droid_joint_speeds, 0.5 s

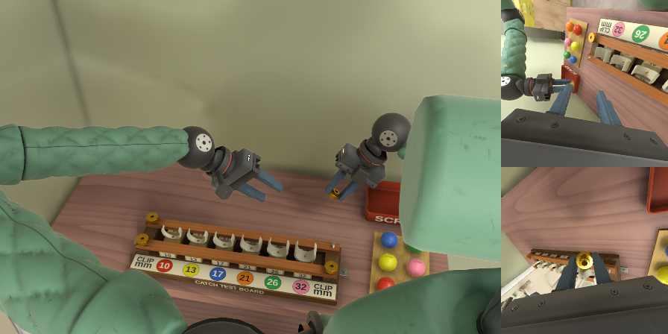R joints 48 36 -56 107 -104 78 72, 726 -32 132, 0 52 -86, -26 -83 -50, 28. L joints 103 56 -123 118 131 -31 16, 661 140 212, 0 -75 -66, 20 65 -73, 46. Torso joints 810. Base. Camera -148 223 1022, 74 -4 -67, -7 -100 -1

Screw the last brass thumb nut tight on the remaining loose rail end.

[-0.54, 0.09, 0.53, 0.16, 0.87, -0.68, -0.62, 0.82, -0.39, 0.02, 0.37, -0.04, 0.52, 0.09, 0.99, 0.58, -0.008, 0.000, 0.000, 0.000]
